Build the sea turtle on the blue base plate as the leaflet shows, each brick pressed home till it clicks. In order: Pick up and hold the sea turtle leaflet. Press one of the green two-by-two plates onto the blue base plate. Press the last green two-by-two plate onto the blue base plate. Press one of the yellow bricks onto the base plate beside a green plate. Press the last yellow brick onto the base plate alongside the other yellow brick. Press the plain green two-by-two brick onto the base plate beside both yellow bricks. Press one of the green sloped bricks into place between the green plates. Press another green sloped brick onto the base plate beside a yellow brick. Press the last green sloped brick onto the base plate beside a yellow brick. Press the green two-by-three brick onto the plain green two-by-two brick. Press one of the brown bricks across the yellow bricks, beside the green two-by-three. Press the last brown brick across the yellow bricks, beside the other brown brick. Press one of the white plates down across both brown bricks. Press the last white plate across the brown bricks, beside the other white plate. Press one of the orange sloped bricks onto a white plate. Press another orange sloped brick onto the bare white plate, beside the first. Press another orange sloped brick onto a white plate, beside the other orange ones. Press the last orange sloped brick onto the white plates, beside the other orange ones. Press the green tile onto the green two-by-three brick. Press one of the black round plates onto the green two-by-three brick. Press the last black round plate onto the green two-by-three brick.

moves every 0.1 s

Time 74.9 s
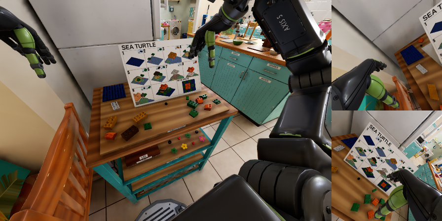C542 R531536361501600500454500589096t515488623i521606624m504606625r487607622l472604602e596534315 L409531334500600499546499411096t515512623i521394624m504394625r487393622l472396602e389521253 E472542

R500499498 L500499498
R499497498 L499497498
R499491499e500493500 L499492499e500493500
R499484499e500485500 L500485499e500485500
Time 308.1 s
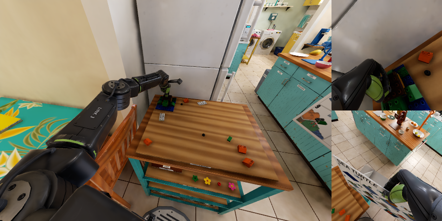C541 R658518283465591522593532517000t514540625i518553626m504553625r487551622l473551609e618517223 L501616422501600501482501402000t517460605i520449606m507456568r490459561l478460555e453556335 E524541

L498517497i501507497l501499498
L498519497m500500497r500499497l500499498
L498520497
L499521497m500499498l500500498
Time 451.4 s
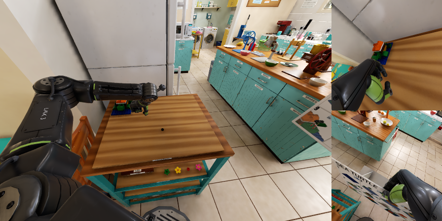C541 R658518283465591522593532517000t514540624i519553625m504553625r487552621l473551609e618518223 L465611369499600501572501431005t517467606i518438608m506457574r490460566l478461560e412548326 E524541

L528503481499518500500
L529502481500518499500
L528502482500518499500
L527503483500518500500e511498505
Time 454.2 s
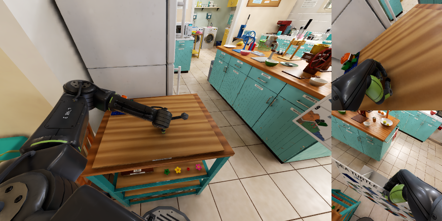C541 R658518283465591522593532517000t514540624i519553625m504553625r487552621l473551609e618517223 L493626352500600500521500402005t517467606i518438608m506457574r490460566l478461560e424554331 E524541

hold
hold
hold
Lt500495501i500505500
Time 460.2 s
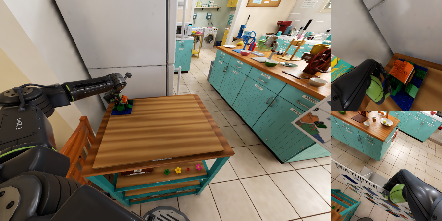C541 R658518283465591522593532517000t514540624i520553626m504553625r487552621l473551609e619518223 L420609394504599513591502458000t518465606i519445608m506456567r490459560l478460554e396551315 E524541

L499510499
L499505499
L499501499
hold
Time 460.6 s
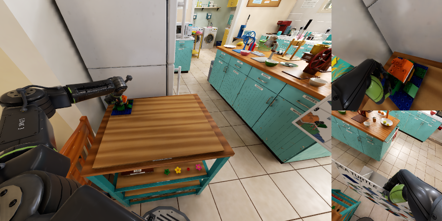C541 R658518283465591522593532517000t514540624i520553626m504553625r487552621l473551609e619518223 L420613394503599514591503459000t518465606i519445608m506456567r490459560l478460554e396552315 E524541

hold
hold
Rt504520492m500497498r500499500
L499501499
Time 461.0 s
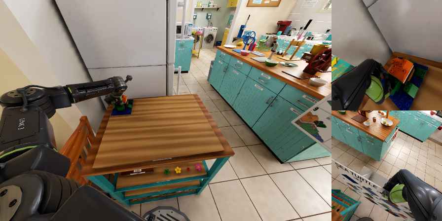C541 R658518283465591522593532517000t514540624i520553626m504553625r487552621l473551609e619518223 L420613394503599514591503459000t518465606i519445608m506456567r490459560l478460554e396552315 E524541

L499502499
L500501499
L501500499
L500500499
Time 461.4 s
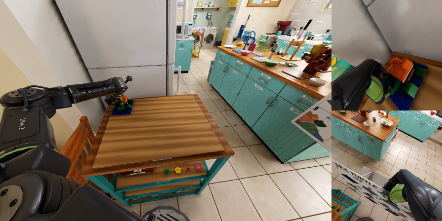C541 R658518283465591522593532517000t515540624i520553626m504553625r486552622l473551609e619518223 L420614394503599514591503459000t518465606i519445608m506456567r490459560l478460554e396552315 E524541

L500501499
hold
hold
hold
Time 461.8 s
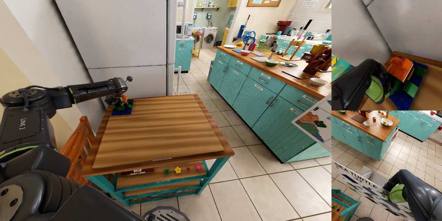C541 R658518283465591522593532517000t515540624i520553626m504553625r486552622l473551609e619518223 L420614394503599514591503459000t518465606i519445608m506456567r490459560l478460554e396552315 E524541

L499498499t500499500i500501499
L499497499t500501500i500501500
L500494499t500502500i500498500
L500492499t500504501i500495500
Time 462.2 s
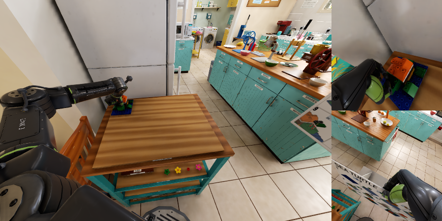C541 R658518283465591522593532517000t515540624i520553626m504553625r486552622l473551609e619518223 L420613394503599514591503458000t518466606i519445608m506456567r490459560l478460554e396552315 E524541

Lt500502500i499493500m500500502r500500502l500500502
Lt500499500m500500504r500500503l501501503
L499499499t500499500i499498500m500500505r500499503l501502503
Rt503520492i500486494m500498499r501498499 Lm500500504r500500502l501501503
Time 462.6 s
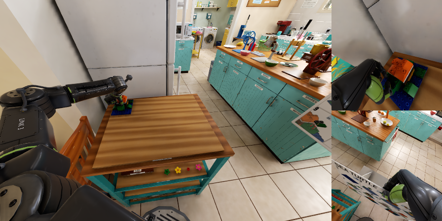C541 R658518283465591522593532517000t515540624i520553626m504553625r486552622l473551609e619518223 L420612394503599514591503459004t518467607i518439608m506456571r490459562l479461557e396552315 E524541

Lt500495500i500505500m500500503r500501504l500500503
L501499499497500500500
L502499498494500501500i501505500
L503499498491500502500i501505500
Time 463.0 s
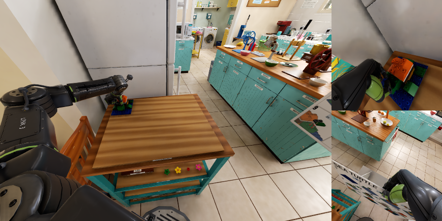C541 R658518283465591522593532517000t515540624i521553626m504553625r487552622l473551609e619518223 L421612393503599510591502458000t518463607i519443608m506456574r490460566l479461560e397551316 E524541

L503499497490499502500i501505500
L502499498493500501500t500499500i500504500
L500499499498500501500t500497500i500503499e505497504
Lt500496500e502496501
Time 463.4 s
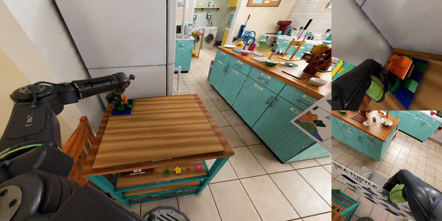C541 R658518283465591522593532517000t515540624i521553626m504553625r487552622l473551609e619518222 L421612392501600500591499459000t518462607i519448608m506456574r490460566l479461560e401550319 E524541

Lt500498499i500501499
Lt501498498i501503498m500500499r500500499l500500499
Lm500500497r500500497l501500497
Lt500498499
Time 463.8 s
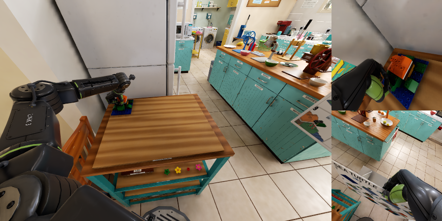C541 R658518283465591522593532517000t515540624i521553626m504553625r487552622l473551609e619518223 L421612392500600500591500459000t518460606i520449608m506456573r490460565l479461559e401550319 E524541

Lm500500497r500500497l501500497
L499500499m500500497r500499497l500499498
hold
L499501499l500499499
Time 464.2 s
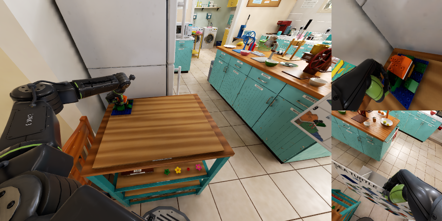C541 R658518283465591522593532517000t515540624i521553626m504553625r487552622l473551609e619518223 L421612392500600500591500459000t517460606i520449608m506456569r490459561l479460556e401550319 E524541

Lm500500499
L500500499
L500500499
hold
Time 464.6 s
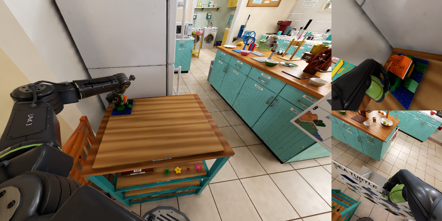C541 R658518283465591522593532517000t515540624i521553626m504553625r487552622l473551609e619518223 L421613392500600500591500459000t517460606i520449608m506456568r490459561l479460555e401550319 E524541

L499500499
L499500499t500499499
L499501499
L499501498
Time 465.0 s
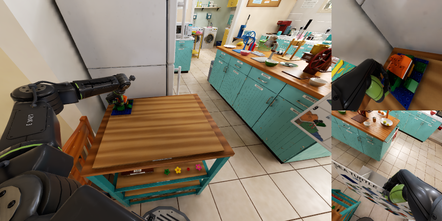C541 R658518283465591522593532517000t515540624i521553626m504553625r487552622l473551609e619518223 L421614392500600500591500459000t517461606i520449607m506456568r490459561l479460555e401550319 E524541

hold
hold
L499501499
hold
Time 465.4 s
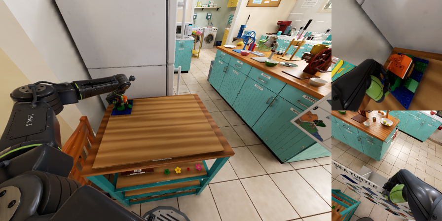C541 R658518283465591522593532517000t515540624i521553626m504553625r487552622l473551609e618518223 L421614392500600500591500459000t517461606i520449607m506456568r490459561l479460555e401550319 E524541

Rm500499500 L499500499
Li500501500
hold
hold
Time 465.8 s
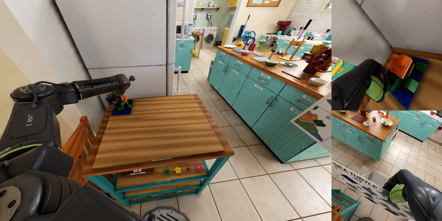C541 R658518283465591522593532517000t515540624i521553626m503554626r487552622l473551609e618518223 L421614392500600500591500459000t517461606i520449607m506456568r490459561l479460555e401550319 E524541

L499501499
L499504499
L499505499
L499505499
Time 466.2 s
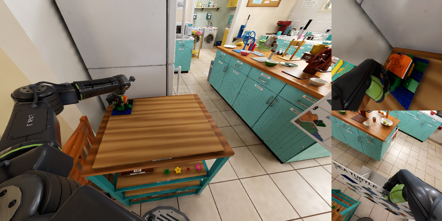C541 R658518283465591522593532517000t515540624i521553626m503554626r487552622l473551609e618518223 L421615392500600501591500459000t517461606i520450607m506456568r490459561l479460555e401551319 E524541

L500505499
L500506499
hold
L500507499
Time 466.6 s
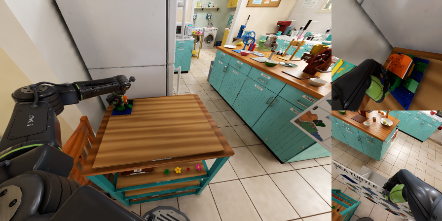C541 R659518283465591522593532517000t515540624i521553626m503554626r487552622l473551609e618518224 L421615393500600501591500459000t517461606i520450606m506456568r490459561l479460555e401551320 E524541

Lt500499499
L500508499i500500501
hold
hold
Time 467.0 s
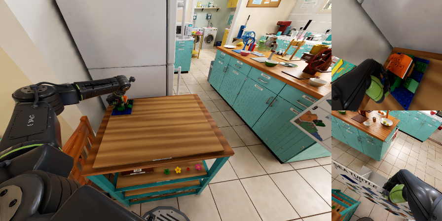C541 R659518283465591522593532517000t515540624i521553626m503554626r487552622l473551609e618518224 L421615393500600501591501459000t517461605i520449605m506456568r490459561l479460555e401551320 E524541

hold
L499509499
hold
L500510499
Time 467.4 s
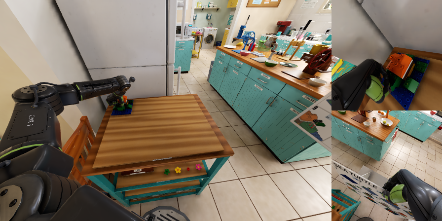C541 R659518283465591522593532517000t515540624i521553626m503554626r487552622l473551609e618518224 L421615393500600502591501459000t517461605i520450605m506456568r490459561l479460555e401551320 E524541

L500511499
hold
L499511499
hold
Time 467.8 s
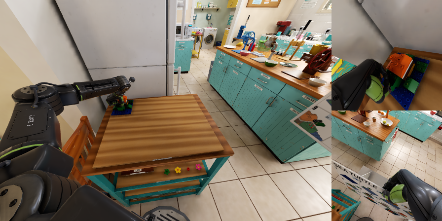C541 R658518283465591522593532517000t515540624i521553626m503554626r487552622l473551609e618518224 L421615393500600502591501459000t517461605i520450604m506456568r490459561l479460555e400551320 E524541

hold
hold
L499503499
L499493499
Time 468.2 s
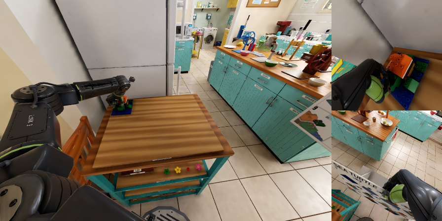C541 R658518283465591522593532517000t515540624i521553626m503554626r487552622l473551609e618518224 L421615393500600501591500459000t517461605i520449606m506456568r490459561l479460555e400551319 E524541

L499481499
L499471499
L500478498
L500491498
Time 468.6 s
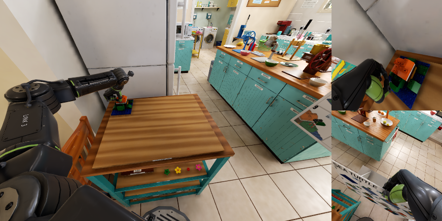C541 R658518283465591522593532517000t515540624i521553626m503554626r487552622l472551609e619518223 L421607392500600500591500459000t517461605i520449607m506456568r490459561l479460555e400549318 E524541

hold
Li500502500
Lt501498500
Li500502499
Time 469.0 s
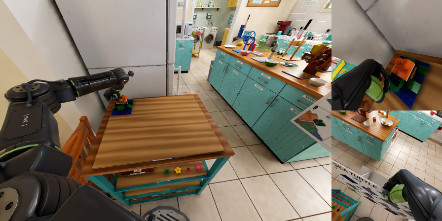C541 R658518283465591522593532517000t515540624i521553626m503554626r487552622l472551609e619518223 L421607392500600500591500459000t517461606i520449608m506456568r490459561l479460555e400549318 E524541

R498501498500499500500 L502496496
R496508496500497500500 L505491490501502500500
R493517495500494500500 L509486484501506500500t500498499
R490527493500489500500 L512483479500512500500i500501499
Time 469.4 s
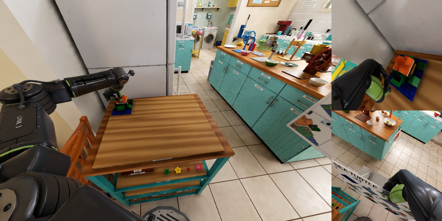C541 R656524282464591519592531523000t515540624i521553626m503554626r487552622l473551609e621522219 L424603387500600501588500453000t517461606i520449607m506456568r490459561l479460555e397548316 E524541

R488534492500486500500 L515480475500516500500
R487537491501485500500 L516477471500518500500
R487536491501486501500 L518475469500518500500
R488533492500486501500 L519475469499518500500
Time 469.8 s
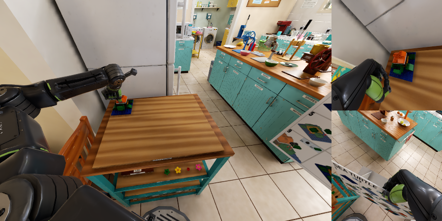C541 R651540278461591512585531543000t515540624i521553626m503554626r487552622l472551609e626535208 L431593375500600501573501432000t517461606i519449607m506456568r490459561l479460555e390548309 E524541

R490527494500488500500 L519475469499517500500
R493520496500492500500 L519475469500517500500
R495511497 L518475468500518500500
R497503498500499500500 L518475468499518500500e493494490
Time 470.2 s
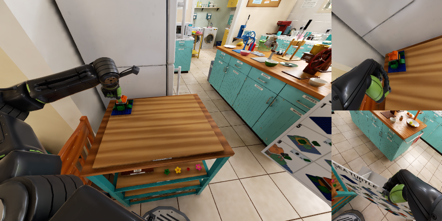C541 R648548277460591507580531551000t515540624i521553626m503554626r487553622l472552609e627541202 L440582362500600501552501415000t517461606i519449607m506456568r490459561l479460555e386548304 E524541

L518475468499517500500
L519474469500517500500
L519475469500518500500
L519475468499518500500
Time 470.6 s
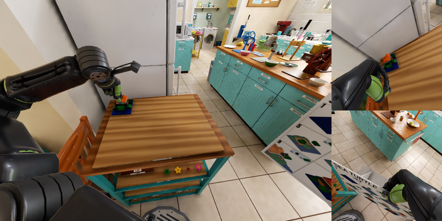C541 R648548277460591507580531551000t515540624i521553626m503554626r487552622l472552609e627541202 L449571348500600501528501404000t517461606i519449607m506456568r490459561l479460555e385545302 E524541

L519475468499518500500
L519474469499518500500
L518475469500517500500
L518476469500517499500
